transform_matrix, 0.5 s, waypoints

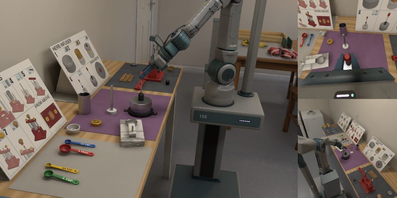R 314 -353 181, 13 -69 -71, -98 -18 0, 20. Base. Camera 1668 -102 651, -91 -14 -39, -17 98 4
matrix: 0.131 -0.983 0.128 0.314 -0.703 -0.183 -0.687 -0.353 0.699 0.000 -0.715 0.181; gripper: 0.020
base: 0.000 0.000 0.000

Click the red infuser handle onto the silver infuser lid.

matrix: 0.130 -0.984 0.124 0.314 -0.711 -0.180 -0.680 -0.354 0.691 0.000 -0.723 0.188; gripper: 0.001
